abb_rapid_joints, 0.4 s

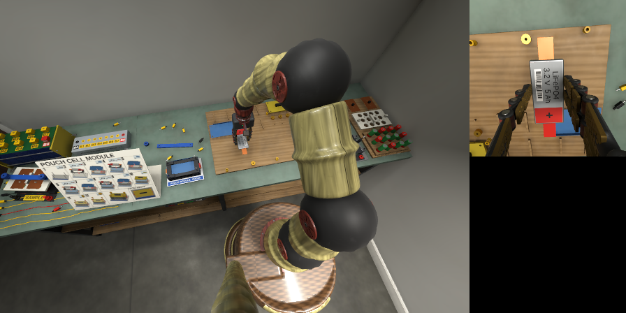R joints -12 10 37 97 -1 36 7, 532 102 158, 0 -1 -100, -8 100 -1, 54. Torso joints 272. Camera 40 187 942, 45 -4 -89, -9 -100 0
MoveAbsJ [-11.7,9.8,36.7,97.3,-0.8,35.9,7.5], vmax, fine, tool0;
g_MoveTo 54.3;
Set_torso [271.5];

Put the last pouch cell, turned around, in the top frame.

MoveAbsJ [-26.1,10.9,36.3,95.9,0.2,36.7,-15.9], vmax, fine, tool0;
g_MoveTo 49.8;
